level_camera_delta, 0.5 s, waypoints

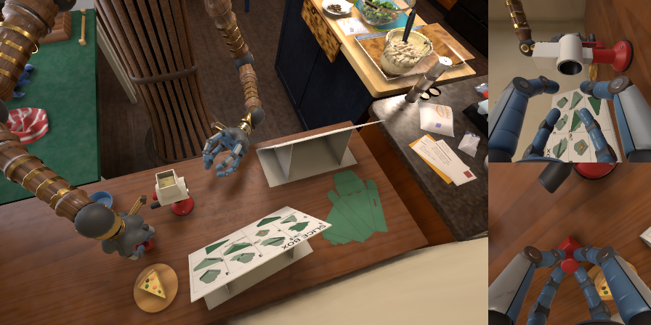R -334 850 139, 0 100 0, 36 0 -93, 27, tips 0 -23 180, 24 -1 180, 0 24 181, -23 0 180. L -86 767 389, -55 0 -84, -59 71 39, 57, tips 0 38 179, 38 0 179, 0 -38 179, -38 0 179. Base. Camera 927, 3 88 47, 100 -3 0

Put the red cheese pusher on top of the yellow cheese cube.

R500483500499499500485t500507495i490501494m500492494r509500494 L501501500500500500501i500500500m500500500r500500500 B500500500
